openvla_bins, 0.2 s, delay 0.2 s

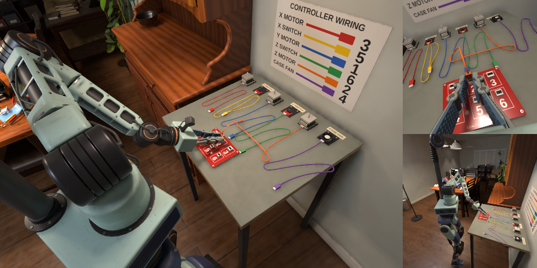R 58 14 851, 81 4 59, 44 62 -64, 14. Base. Camera 1507, -12 -67 -73

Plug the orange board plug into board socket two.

128 129 129 128 128 128 0 128 128 128
